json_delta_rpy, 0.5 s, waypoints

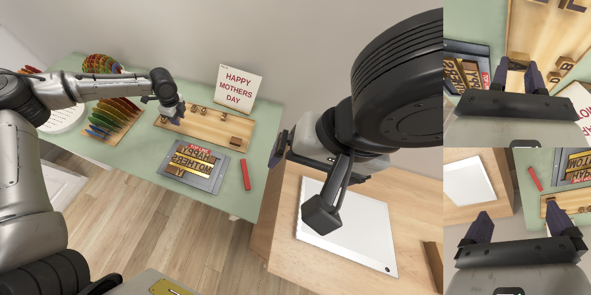R 360 -79 318, 0 0 -100, 0 100 0, 94. L 528 339 77, 1 1 -100, 100 2 1, 31. Camera 220 23 568, 44 17 -88, 36 -93 0

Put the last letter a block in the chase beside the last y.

{"right": {"position": {"x": 0.1, "y": 0.1, "z": -0.1}}, "left": {"position": {"x": -97.4, "y": -70.7, "z": -1.2}, "rotation": {"roll": -0.2, "pitch": 0.4, "yaw": 0.0}, "grip": 0.27}}
